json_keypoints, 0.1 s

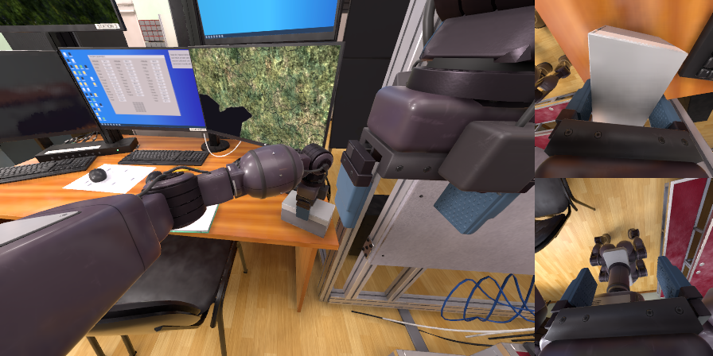R 445 -116 350, 0 0 -100, 0 -100 0, 94. L 740 -96 70, 0 0 -100, 89 -46 0, 80. Camera 310 6 473, 82 6 -57, 7 -100 0
{"right": {"points": [445.2, -115.8, 470.2, 445.1, -58.9, 350.1, 445.2, -172.9, 350.2]}, "left": {"points": [740.2, -95.0, 189.5, 784.4, -118.5, 69.6, 695.9, -72.5, 69.4]}}

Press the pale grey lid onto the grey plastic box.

{"right": {"points": [444.8, -115.8, 470.1, 444.7, -58.8, 350.0, 444.7, -172.8, 350.1]}, "left": {"points": [739.1, -95.1, 190.5, 789.6, -121.9, 70.7, 688.7, -69.4, 70.4]}}
